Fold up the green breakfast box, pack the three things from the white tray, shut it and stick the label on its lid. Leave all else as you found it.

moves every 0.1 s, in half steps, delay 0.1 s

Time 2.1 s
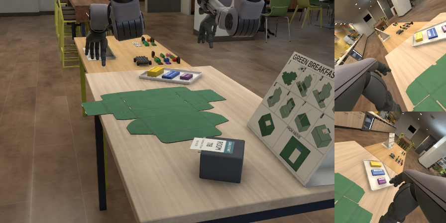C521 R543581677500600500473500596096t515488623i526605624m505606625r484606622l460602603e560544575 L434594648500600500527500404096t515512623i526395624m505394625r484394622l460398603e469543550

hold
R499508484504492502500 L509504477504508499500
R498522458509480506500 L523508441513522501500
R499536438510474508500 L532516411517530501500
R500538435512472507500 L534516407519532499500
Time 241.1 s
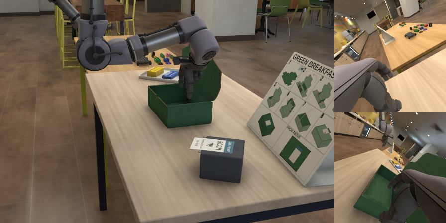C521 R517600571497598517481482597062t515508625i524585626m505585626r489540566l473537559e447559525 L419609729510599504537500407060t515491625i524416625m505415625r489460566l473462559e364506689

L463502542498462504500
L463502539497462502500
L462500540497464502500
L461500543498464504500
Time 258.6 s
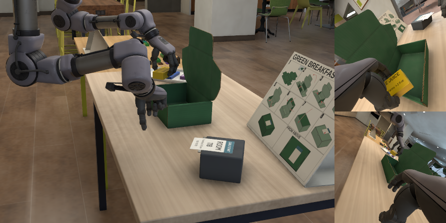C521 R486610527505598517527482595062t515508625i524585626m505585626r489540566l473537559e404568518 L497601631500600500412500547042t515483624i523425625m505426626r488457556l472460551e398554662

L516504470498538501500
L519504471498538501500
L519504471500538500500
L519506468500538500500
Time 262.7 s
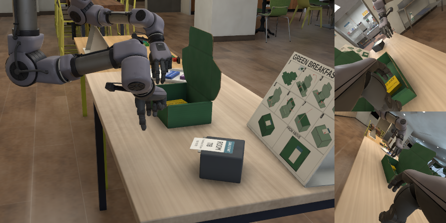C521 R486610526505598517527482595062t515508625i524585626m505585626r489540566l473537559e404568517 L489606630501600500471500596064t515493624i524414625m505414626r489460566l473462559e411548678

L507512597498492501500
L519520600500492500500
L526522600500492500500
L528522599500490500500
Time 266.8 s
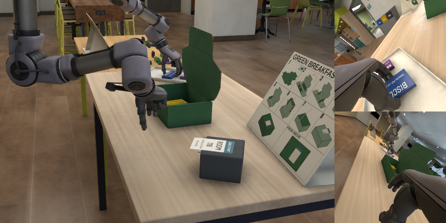C521 R486610526505598517527482595062t515508625i524585626m505585626r489540566l473537559e404568518 L507631734500600500409500541050t515487625i523422625m505423626r489460566l473462559e449532697

Lt500493499i500503500m500502499r500500499l500500499
Lt501487498i500505499m500504498r500500497l500500497
Lt501486498i500506499m500506498
Li499508499m500508498r500500497l500500498
Lr500500497l500500498
Lm500507499r500500497l500500498
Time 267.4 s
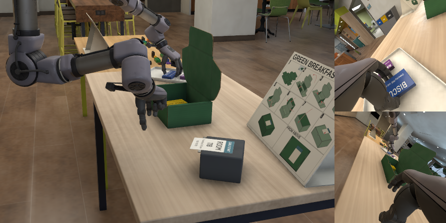C521 R486610526505598517527482595062t515508625i524585626m505585626r489540566l473537559e404568518 L507631734500600500409500541046t515484624i523423625m505423625r489460563l473462556e449532697

Lt500487499r500500497l500500498
L500498500
L501482502r500499497l500499498
L500462500
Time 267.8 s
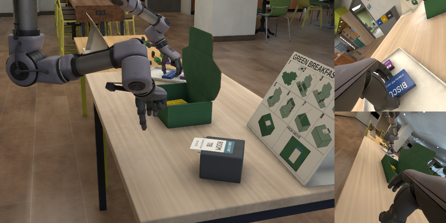C521 R486610526505598517527482595062t515508625i524585626m505585626r489540566l473537559e404568518 L507631734500600500409500541046t515485624i523424625m505424625r489460559l473462554e449531697

L497438495500504500500
L493428476500510500500t502487498r500499499l500499499
L488450438500520500500
L480482405498532501500
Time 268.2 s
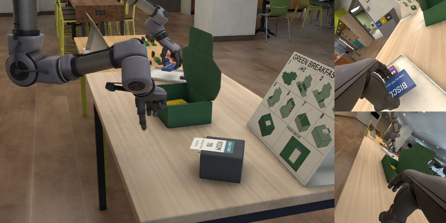C521 R486610527505598517527482595062t515508625i524585626m505585626r489540566l473537559e404568518 L506619732500600501410499544046t514485624i523424625m505424625r488459557l473461552e440516706

L474496392497536499500r500499499l500499499
L474496392497538499500
L478494399498538501500
L481496402498538501500
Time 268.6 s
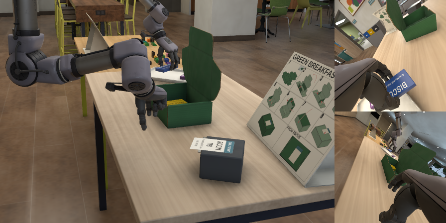C521 R486610526505598517527482595062t515508625i524585626m505585626r489540566l473537559e404568518 L501616710500600501425500566046t515485624i523424625m505424625r488457556l472460551e440503711

L482496404498540501500
L483496410500538500500
L486496413500538500500
L487496415498538501500
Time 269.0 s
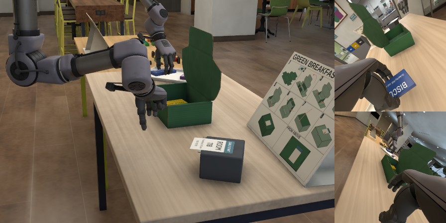C521 R486610526505598517527482595062t515508625i524585626m505585626r489540566l473537559e404568518 L496615689500600501447499585046t515485624i523424625m505424625r488457556l472460551e442499712

L491492415497538499500
L492488409499536498500
L490476406500524500500
L487466401500510500500
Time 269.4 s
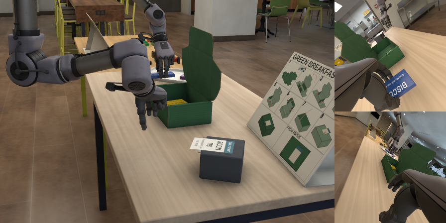C521 R486610527505598517527482595062t515508625i524585626m505585626r489540566l473537559e404568518 L494614669500600500473500596046t515485624i523424625m505424625r488457556l472460551e435508710

L482462401500498500500
L479462401499488498500
L482462397499482498500
L488464400500480500500
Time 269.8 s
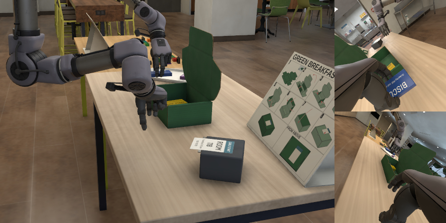C521 R486610527505598517527482595062t515508625i524585626m505585626r489540566l473537559e404568518 L490606647500600500474500597046t515485624i523424625m505424625r488457556l472460551e427515707

L497470406500482500500
L501474411499484498500
L508482411499484498500
L519490413500486500500
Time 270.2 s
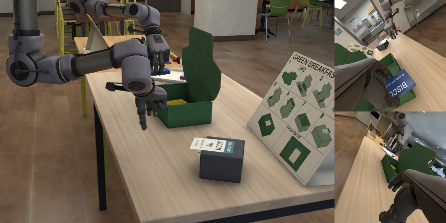C521 R486610527505598517527482595062t515508625i524585626m505585626r489540566l473537559e404568518 L488598626500600500461500592046t515485624i523424625m505424625r488457556l472460551e408543683

L532498411501490502500
L550510416
L569520423498502501500
L582530438500506500500
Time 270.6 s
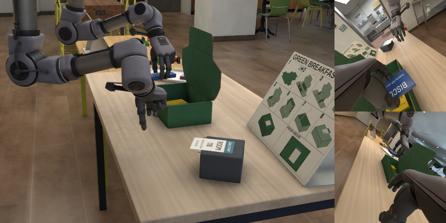C521 R486610526505598517527483595062t515508625i524585626m505585626r489540566l473537559e404568518 L495598607500600500454500589046t515485624i523424625m505424625r488457556l472460551e408565635

L583544452500508500500
L564562469500508500500
L539580486
L514596496501502497500
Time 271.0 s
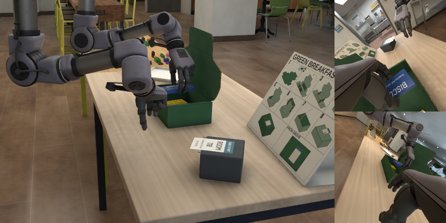C521 R486609526505598517527483595062t515508625i524585626m505585626r489540566l473537559e404568518 L512608596499600500459500591046t515485624i523424625m505424625r488457556l472460551e425568621

L502596499
L497570502
L498542504
L499528503500500500500
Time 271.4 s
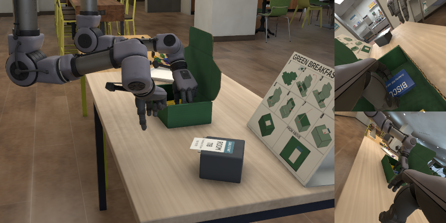C521 R486610526505598517527482595062t515508625i524585626m505585626r489540566l473537559e404568518 L514626595500600500460500591046t515485624i523424625m505424625r488457556l472460551e427568622

L499522503
hold
L500502500
hold
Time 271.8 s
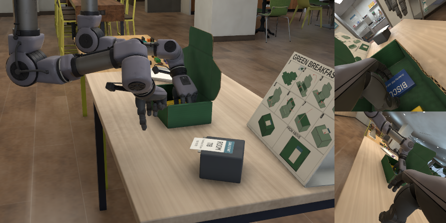C521 R486610526505598517527482595062t515508625i524585626m505585626r489540566l473537559e404568518 L514631596500600500460500591046t515485624i523424625m505424625r488457556l472460551e428569623

hold
Lt500491499i500504499m500504499
Lt500498500i500501500m500501500
L500500500t500501500i500499500m500499500
hold
Lt500501500i500499500m500499500
Li500499500m500499500
Lt500503500i500496500m500496500
Lt500507500i501493500m500493500r500501504l500501503
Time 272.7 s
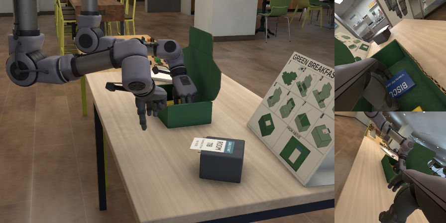C521 R486610526505598517527482595062t515508625i524585626m505585626r489540566l473537559e404568518 L514631596500600500460500591051t515488624i523422625m505422626r488457556l472460551e428569623

Li501492500m500492500r500502506l500501504
Lt500504500r500503507l500501504
Lr500501505l500501504
Lr500500504l500501504
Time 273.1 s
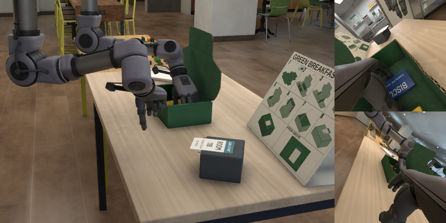C521 R486610526505598517527482595062t515508625i524585626m505585626r489540566l473537559e404568518 L514631596500600500460500591065t515494624i524413625m505414626r489460562l473461555e428569623

L500496500l500501504
L500478500
L500454500t500499500i500501500r500500501
L500426500t500494500i500503500m500503499r500500499l500500499
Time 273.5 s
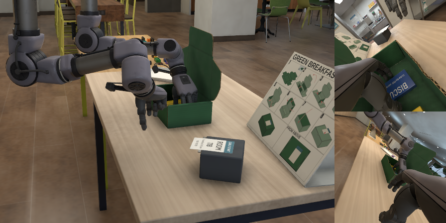C521 R486610526505598517527482595062t515508625i524585626m505585626r489540566l473537559e404568518 L514629596500600500460500591066t515494624i524413625m505413626r489460565l473462559e428569622

L496412505t500498500m500502500r500500501l500501500
L484422523t500497500i500503500m500504500
L471440546t500496500i500503500m500502500r500500501l500500501
L458464571501498502500t500501500i500501500m500501500
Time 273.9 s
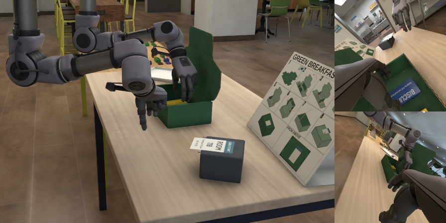C521 R486609526505598517527482595062t515508625i524585626m505585626r489540566l473537559e404568518 L512612598500600500459500591060t515491624i524416625m505415625r489460566l473463559e425568623

L451478585t501500500
L450486591500496500500t500501500
L454492593t500499500m500501500
L460496594498494501500
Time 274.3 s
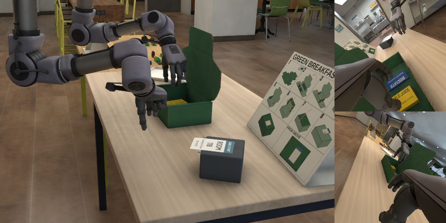C521 R486609526505598517527482595062t515508625i524585626m505585626r489540566l473537559e404568517 L502606615500600501458499591058t515490625i524417625m505417625r489460566l473463560e416564651

L467502599498490501500
L477508602500488500500
L487516603500486500500
L498522602499484498500
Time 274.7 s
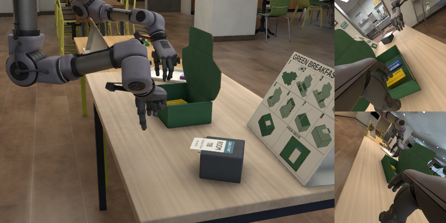C521 R486610527505598517527482595062t515508625i524585626m505585626r489540566l473537559e404568517 L495606637500600501452499588057t515489625i524417625m505417625r489460566l473462560e413539690

L509526600499482498500
L518528599500480500500
L524528597502478499500
L526526596502476499500
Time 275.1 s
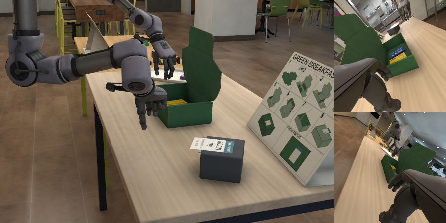C521 R486610527505598517527482595062t515508625i524585626m505585626r489540566l473537559e404568518 L496611659499600500440500580057t515489625i524417625m505417625r489460566l473462560e424515707

L528524599500476500500
L532518601500476500500
L531512597502476499500
L529508598502476499500
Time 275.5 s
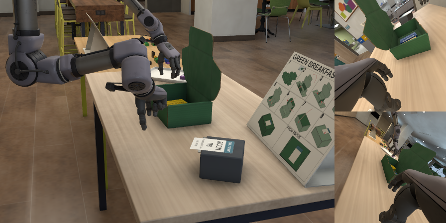C521 R486610527505598517527482595062t515508625i524585626m505585626r489540566l473537559e404568518 L503616681500600500426500568057t515489625i524417625m505417625r489460566l473462560e432509710

L531504600501476502500
L533496600501478502500
L536492596500480500500
L541486593500482500500
